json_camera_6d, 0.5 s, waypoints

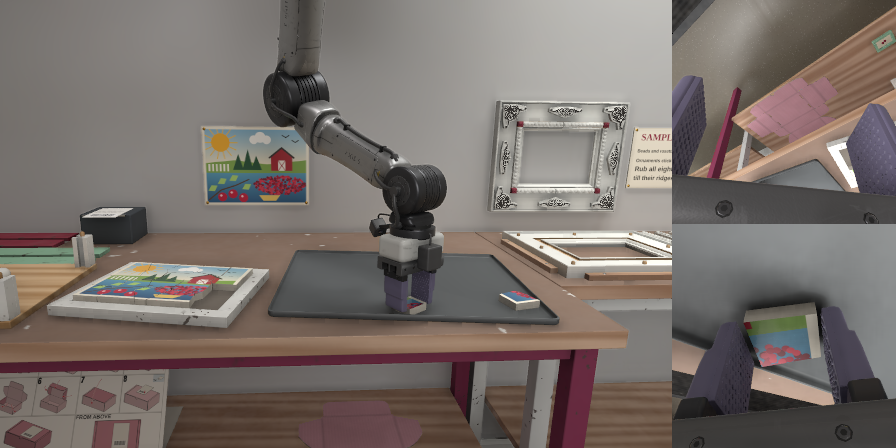R 117 116 720, -1 98 21, 80 -12 59, 47. L -257 -45 266, -1 98 21, -70 -16 70, 94. Base. Camera 292, 1 -98 -21
{"right": {"position": [0.117, 0.116, 0.720], "rotation": [-0.606, -0.175, 0.776, 0.795, -0.120, 0.594], "gripper": 0.047}, "left": {"position": [-0.257, -0.045, 0.266], "rotation": [-0.715, 0.141, -0.685, -0.699, -0.161, 0.696], "gripper": 0.094}, "base": [0.000, 0.000, 0.000]}

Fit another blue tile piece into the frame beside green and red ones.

{"right": {"position": [0.116, 0.107, 0.718], "rotation": [-0.606, -0.174, 0.776, 0.795, -0.120, 0.594], "gripper": 0.038}, "left": {"position": [-0.257, -0.045, 0.266], "rotation": [-0.715, 0.141, -0.685, -0.699, -0.161, 0.696], "gripper": 0.094}, "base": [0.000, 0.000, 0.000]}
